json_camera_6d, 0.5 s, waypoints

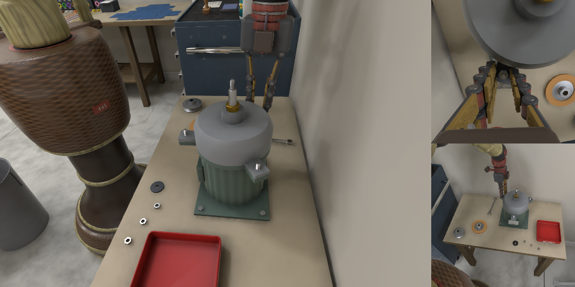R 98 -91 532, 1 79 61, -96 -17 23, 20. Camera 1191, -6 -75 -66
{"arm": {"position": [0.098, -0.091, 0.532], "rotation": [-0.284, 0.585, -0.759, -0.959, -0.166, 0.231], "gripper": 0.020}}

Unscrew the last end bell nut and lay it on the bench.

{"arm": {"position": [0.098, -0.090, 0.533], "rotation": [-0.382, 0.566, -0.730, -0.924, -0.223, 0.310], "gripper": 0.009}}
